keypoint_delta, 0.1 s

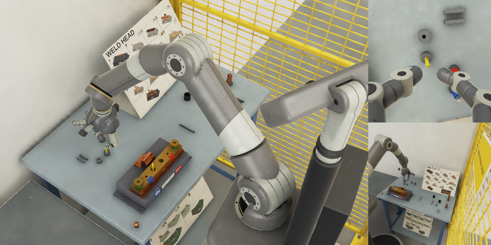R -275 1364 1107, -8 99 8, -73 -12 68, 20, tips 0 -22 175, 30 123 159, 0 21 178, -30 124 157. Camera 1446, 0 75 66, 100 0 0

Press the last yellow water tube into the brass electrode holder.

R500502499503500498497499504t500500500i500502498r500500500
